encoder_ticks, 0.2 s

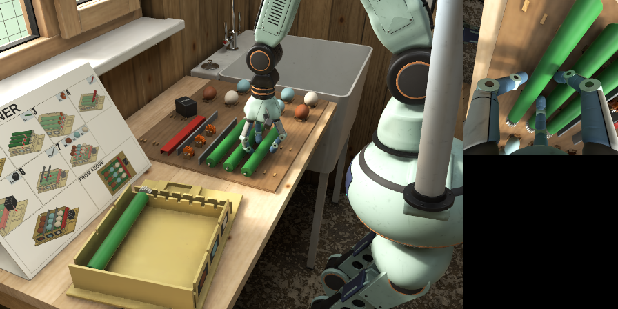R joints -2 22 136 -1 16 3, 319 15 33, 0 0 -100, 100 -1 0, 50, tips 0 -33 146, 29 17 147, -29 16 147. Torso joints 291. Base. Camera -12 955 650, 34 -77 -55, -91 -41 0
2020,2297,3595,2042,2224,2086,50,0,-33,146,29,17,147,-29,16,147,291,0,0,2048

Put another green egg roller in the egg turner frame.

2020,2297,3595,2042,2225,2085,42,0,-29,146,25,14,147,-25,15,147,291,0,0,2048
